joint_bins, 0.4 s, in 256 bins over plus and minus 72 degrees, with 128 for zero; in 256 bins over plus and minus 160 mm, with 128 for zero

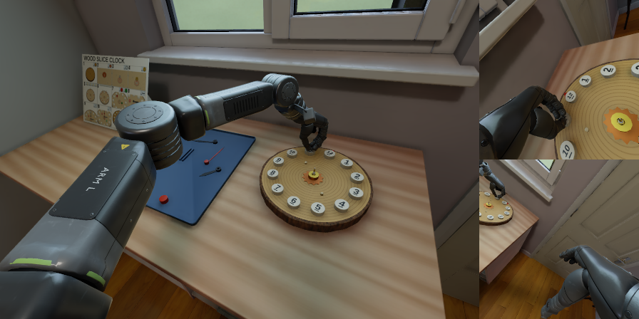R joints 169 81 -89 115 -72 115 -142, 299 -380 362, 1 0 -100, 100 0 1, 96, tips 15 -12 123, 21 106 124, 4 106 125, -13 107 122, -28 104 102. L joints 106 26 -98 56 105 -51 -14, 712 134 57, 0 0 -100, -76 65 0, 2, tips 16 -39 123, 23 -55 124, 6 -57 124, -10 -40 65, -21 -39 59. Torso joints 160. Base. Head 29 30. Camera 172 42 467, 64 41 -65, 47 -88 -10

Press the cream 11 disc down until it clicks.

128 128 128 128 128 128 128 255 128 128 128 128 128 128 128 128 128 128 128 128 128 128 128 127 128 128 127 128 129 127 48 127 133 129 128 124 130 128 126 129 128 128 129 128 128 128 128 128 128 128 128 128
